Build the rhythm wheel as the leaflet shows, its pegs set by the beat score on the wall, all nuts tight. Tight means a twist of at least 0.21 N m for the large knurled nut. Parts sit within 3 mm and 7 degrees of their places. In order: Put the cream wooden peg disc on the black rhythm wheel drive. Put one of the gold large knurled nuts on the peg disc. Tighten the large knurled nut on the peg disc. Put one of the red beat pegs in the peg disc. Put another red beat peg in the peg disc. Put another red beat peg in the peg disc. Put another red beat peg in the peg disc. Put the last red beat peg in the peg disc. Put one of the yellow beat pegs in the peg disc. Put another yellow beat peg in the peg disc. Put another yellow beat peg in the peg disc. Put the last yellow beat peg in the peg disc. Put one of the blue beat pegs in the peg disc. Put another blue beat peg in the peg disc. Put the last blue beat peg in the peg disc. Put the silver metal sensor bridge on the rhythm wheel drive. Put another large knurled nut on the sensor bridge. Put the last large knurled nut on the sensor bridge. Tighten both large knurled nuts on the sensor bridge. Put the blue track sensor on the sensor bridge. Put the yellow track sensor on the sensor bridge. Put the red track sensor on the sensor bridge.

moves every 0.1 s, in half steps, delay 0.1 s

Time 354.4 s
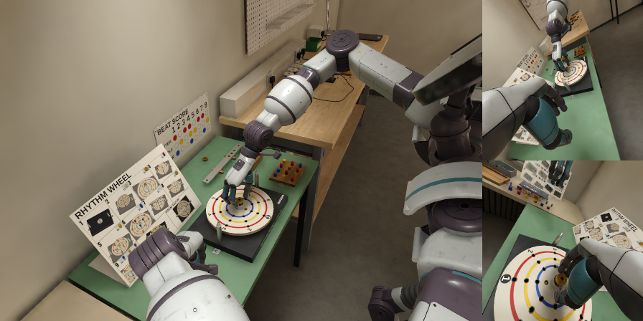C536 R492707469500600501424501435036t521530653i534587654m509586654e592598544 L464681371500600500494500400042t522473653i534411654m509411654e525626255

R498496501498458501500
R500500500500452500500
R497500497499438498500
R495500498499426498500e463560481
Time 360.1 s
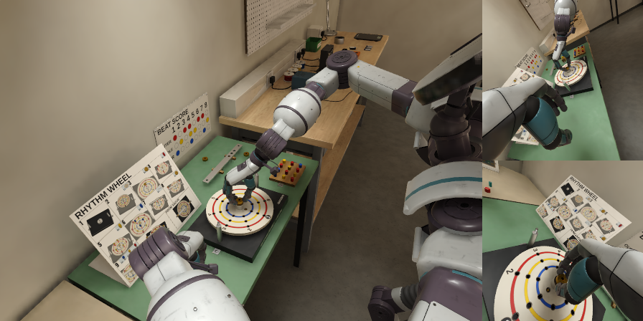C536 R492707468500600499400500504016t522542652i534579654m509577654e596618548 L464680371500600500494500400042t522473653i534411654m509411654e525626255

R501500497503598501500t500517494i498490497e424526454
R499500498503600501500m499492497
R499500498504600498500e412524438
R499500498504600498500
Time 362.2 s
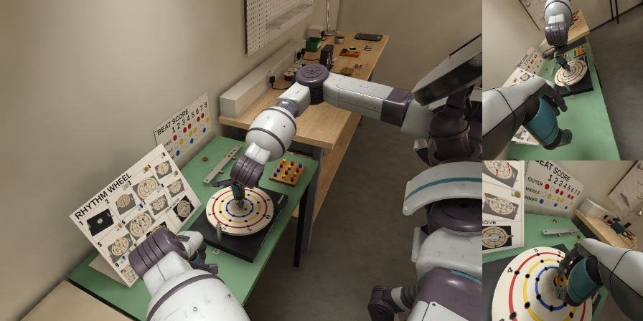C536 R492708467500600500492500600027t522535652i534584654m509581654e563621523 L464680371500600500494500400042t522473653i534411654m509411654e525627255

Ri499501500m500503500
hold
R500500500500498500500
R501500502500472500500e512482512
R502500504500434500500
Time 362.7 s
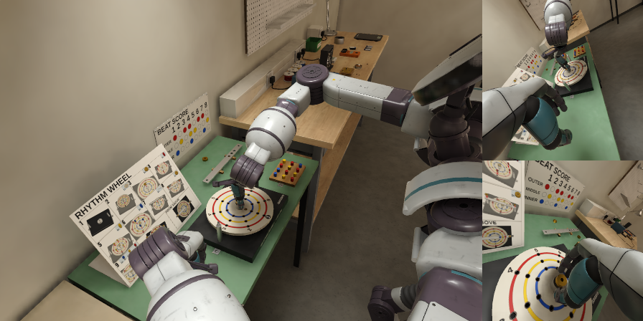C536 R492708467500600500492500600036t521530653i533587654m509586654e563621523 L464680371500600500494500400042t522473653i534411654m509411654e525627255

R503500503500408500500e554460551
R506500504498402501500
R504500505497400499500e580468564
R504500505497400499500
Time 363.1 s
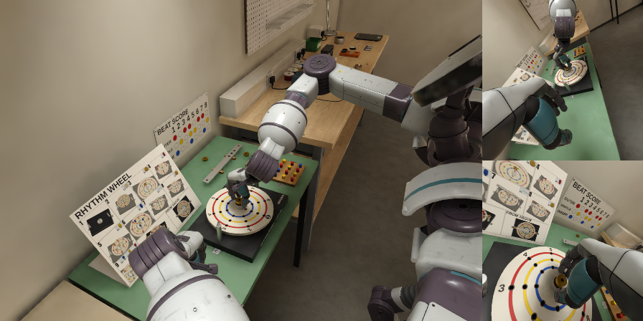C536 R492708467500600501441500581036t521530653i533586654m509586654e572614532 L464680371500600500494500400042t522473653i534411654m509411654e525627255

R502500504498400501500e583476556
R502502504496400500500
R500500504496404500500e569472540
R500498504496410500500e550462524
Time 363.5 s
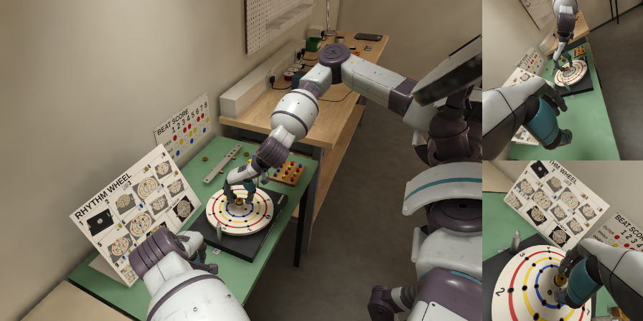C536 R493708468501600502403501523036t521530653i533586654m509586654e587609543 L464680371500600500494500400042t522473653i534411654m509411654e525627255

R499500503496420500500e524448505
R499500503496440500500
R496496502496456502500
R503506501497462499500
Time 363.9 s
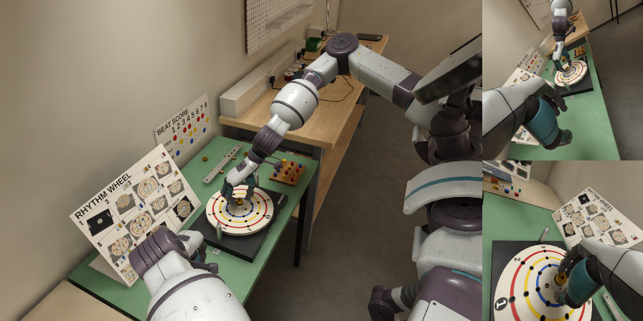C536 R492707469500600501405500469036t521530653i533587654m509586654e593599544 L464680371499600500494500400042t522473653i534411654m509411654e525626255

R499498503497464499500
R496496502497464499500e491478489
R496498500499464498500e506534513
R497500499499460498500e516584528
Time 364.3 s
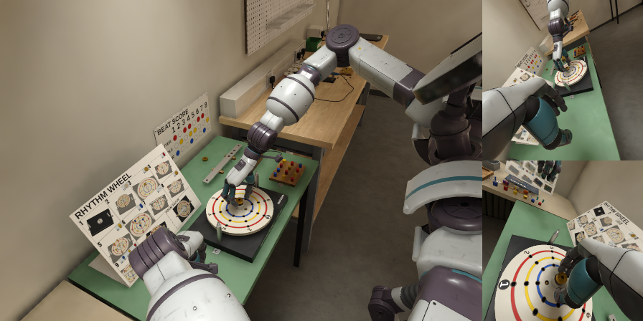C536 R492708469500600500416500445036t521530653i533587654m509586654e591593542 L464680371500600500494500400042t522473653i534411654m509411654e525626255

R500500500497458499500e525600533
R498498501498458501500
R498500501498456501500
R497500497499444498500
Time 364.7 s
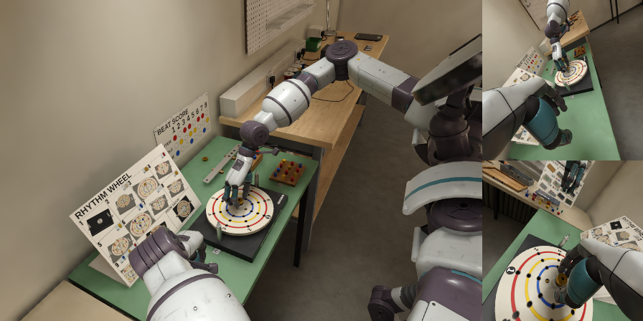C536 R492707469500600500435500424036t521530653i533587654m509586654e594610547 L464680371499600500494500400042t522473653i534411654m509411654e525627255

R497500497499432498500e470564487
R495500498499420498500
R496502500500410500500e438544461
R495500498499404498500
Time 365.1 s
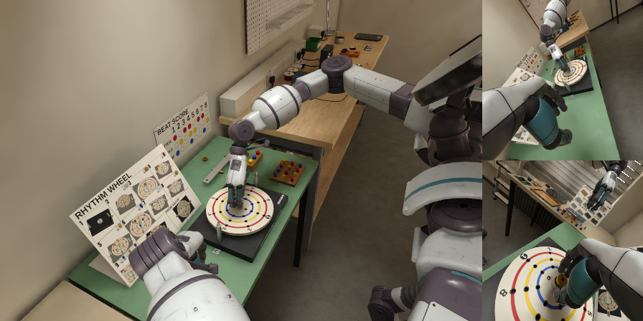C536 R492707469500600500475500403036t521530653i533587654m509586654e589623545 L464680371500600500494500400042t522473653i534411654m509411654e525627255

R495498498501400497500e414516437
R496500495501400497500
R494500496504400498500e414496426
R497502497504400498500e417484425
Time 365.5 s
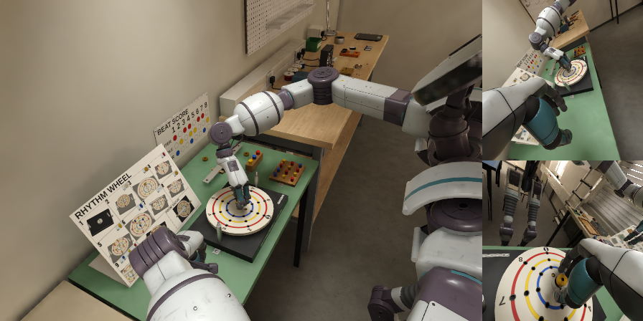C536 R491707469499600498543499410036t521530653i533587654m509586654e574628534 L464680371500600500494500400042t522473653i534411654m509411654e525627255

R497500497506400498500e424470424
R498500496506400498500e434472428
R498500496506400499500
R499498498504418500500e463476455
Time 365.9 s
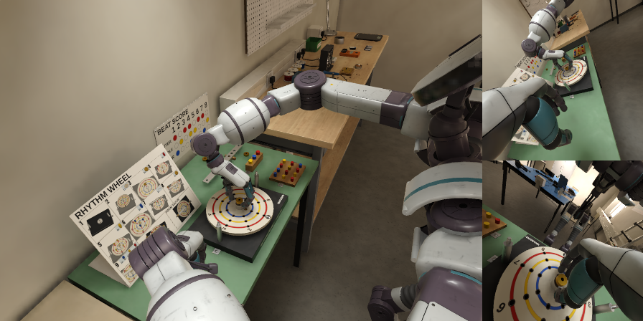C536 R491708468500600498591499459036t521530653i533587654m509586654e560625520 L464680371500600500494500400042t522473653i534411654m509411654e525627255

R500500500506454499500
hold
hold
hold
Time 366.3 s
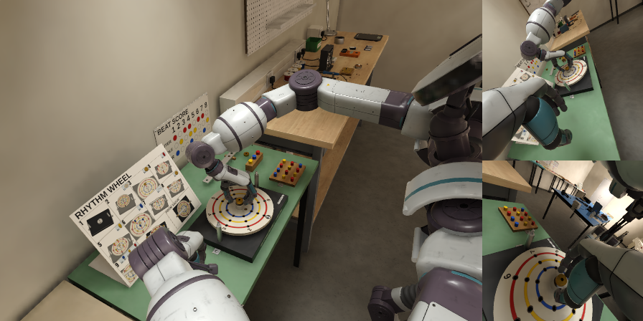C536 R491708467500600499600500495036t521530653i533587654m509586654e555622514 L464680371500600500494500400042t522473653i534411654m509411654e525627255

R498500501500500500500
Rt500502500m500499500
Rt500505500i500497500m500496500
Rt500505500i500493500m500492500
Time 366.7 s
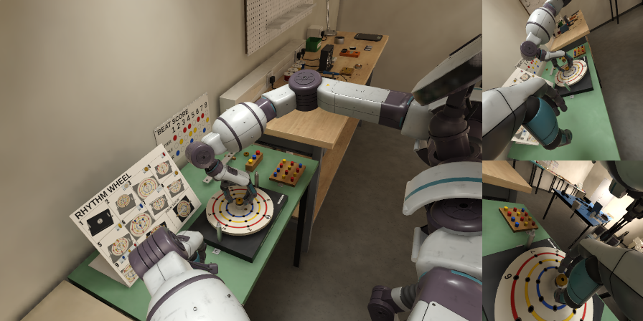C536 R491708468500600500600500495036t521530653i533587654m509586654e555622514 L464680371500600500494500400042t522473653i534411654m509411654e525627255

Rt500505500i500490500m500496500
Rt500504500i500496500m500495500
Rt500503500i500502500m501500500
Rt500503500
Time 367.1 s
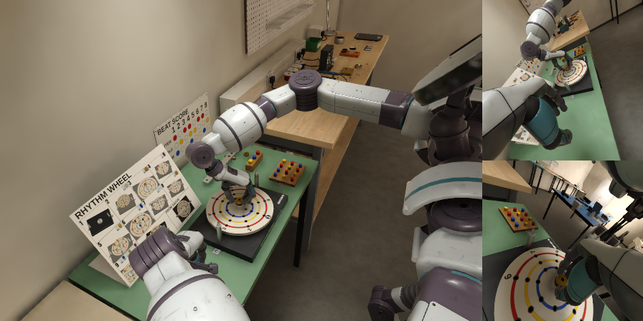C536 R491708468500600500600500495024t521536653i534581655m509580654e555622514 L464680371500600500494500400042t522473653i534411654m509411654e525627255

Rt501505499i500495499m500498499
Rt501514496i499489498m499492497
Rt503524491i498484496m499487495
R500500500500504500500t503526490i498484495m499486494
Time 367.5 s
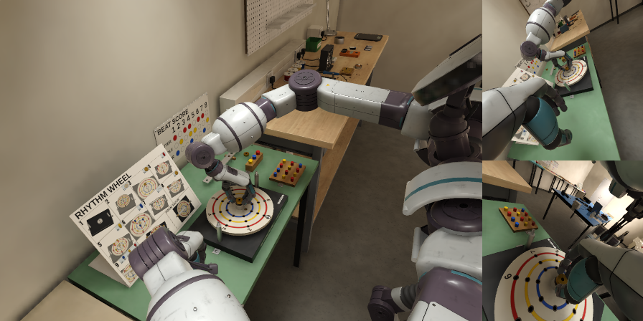C536 R491708468500600500600500495019t522540653i534581655m509579654e555622514 L464680371500600500494500400042t522473653i534411654m509411654e525627255

R498500501500536500500t503526490i498483495
R499500503501572502500t503524491i498484495e528516536
R500500504501594502500t502523492m500488496e544514553
R502500504499600503500t502521492i497486496m500489496e556510563
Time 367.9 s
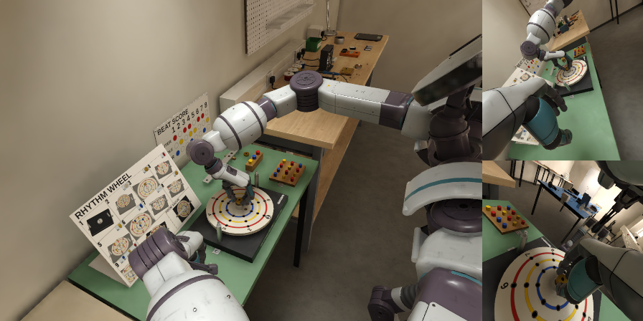C536 R491708468500600501596500472015t522542652i535579654m508577653e557624517 L464680371500600500494500400042t522473653i534411654m509411654e525627255

R502500504498602501500t502519493i497487496m500490496
R502500504498600501500t501518494i497489497m499491497e574504571
R502502504498600501500t501516495m500492497
R502500504499600503500t501515495i498490497e585488570
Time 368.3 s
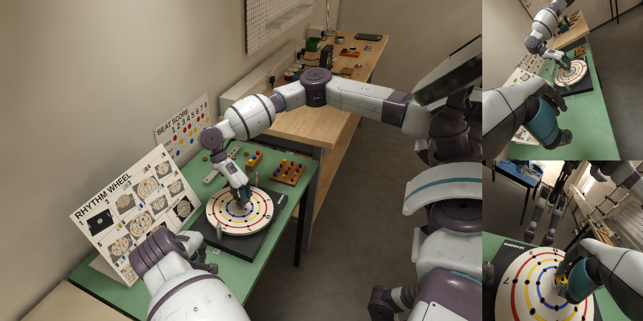C536 R491708468501600501555501416016t522541652i534578654m509577653e569626529 L464680371500600500494500400042t522473653i534411654m509411654e525627255

R503502503497602503500t500514496m500493498e588480567
R503502503497600503500t500513496i498490497m500494498
R503502503499592503500e572460545
R503504503499584503500i498491498
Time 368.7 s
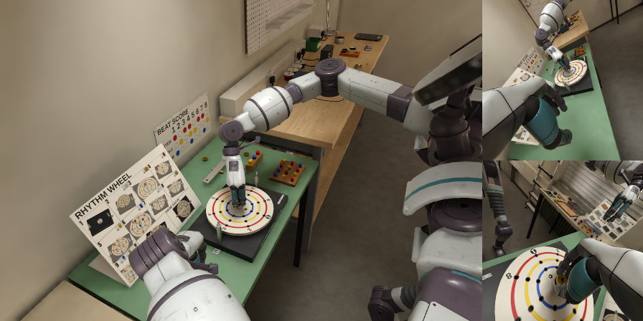C536 R491707469501600501487501401017t522541652i535578654m509577654e585622542 L464680371499600500494500400042t522473653i534411654m509411654e525627255

R503504503499574503500e538430518
R503504503499558503500
R503504503501546502500
R502504504501540502500t501512496m500494498
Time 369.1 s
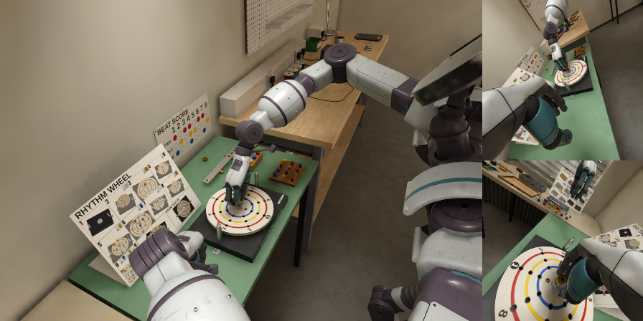C536 R492707469501600500440500420017t522541652i534579655m509577654e592609546 L464680371500600500494500400042t522473653i534411654m509411654e525627255

R502504506503540501500e484412474 Le500502500
R502504506503538501500i498491497m500495498
R502504506503536501500e488440477
R502506506502536499500e505494502
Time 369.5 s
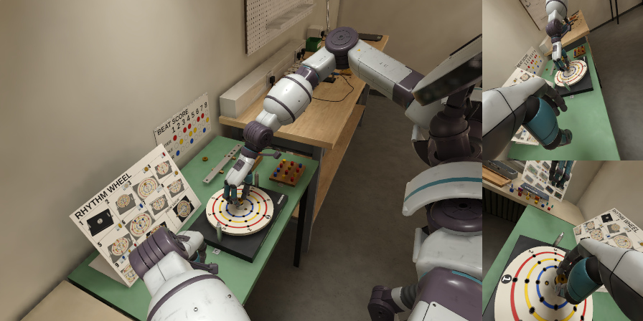C536 R492707468500600500420500440017t523541652i535579655m509577654e590593541 L464680371500600500494500400042t522473653i534411654m509411654e525627255

R502504506500536500500t500514496i498490497m499494498e518538521
R502504504500534500500t500516495i498489497m499492497e524566531 Le500496500
R502504504503534501500t500517494i497488496e524580531
R502504504503544501500t500516495
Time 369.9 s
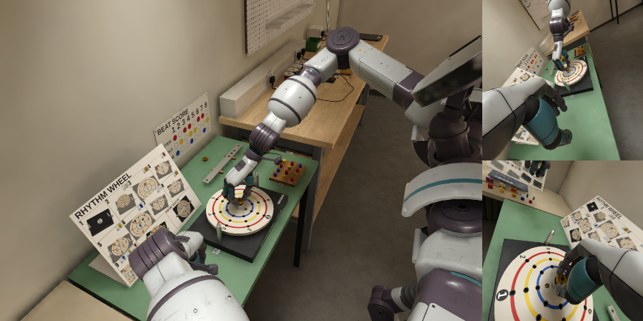C536 R492707468500600499408500461016t522541652i535579655m509577654e593598544 L464681371500600500494500400042t522473653i534411654m509411654e525627255

R501504502503560501500
R501502502503574501500
R501502502503588501500
R501502502503596501500e443532470
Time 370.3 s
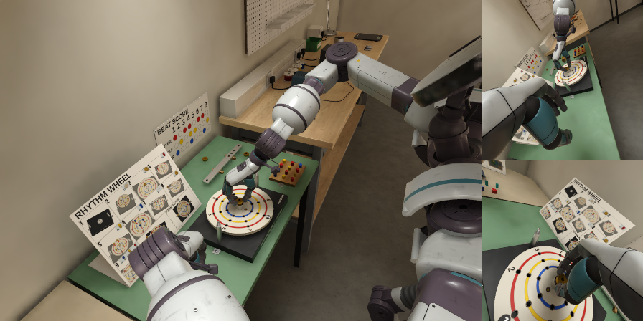C536 R492707468500600499400500499016t522541652i534579654m508577654e593611546 L464680371500600500494500400042t522473653i534411654m509411654e525627255

R500502500503600501500
R500502500504600500500e418518446
R500502500504600500500e411518434
R500500500504600498500e413508429
